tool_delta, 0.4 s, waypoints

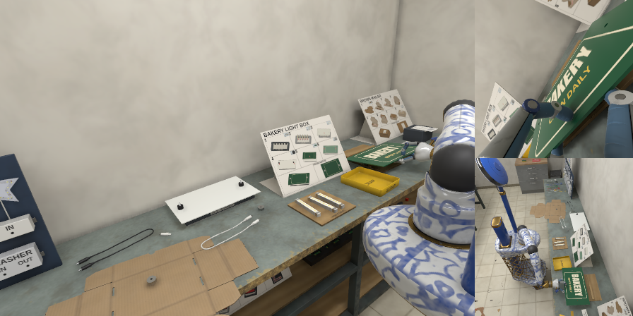R 737 504 1206, -50 10 86, 4 99 -10, 80, tips 0 22 119, 48 36 147, -48 39 145. Base. Camera 594, -4 36 93, 99 10 0

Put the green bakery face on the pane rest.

R501505517501501500484t500515463i494468499m502478501 B500500500
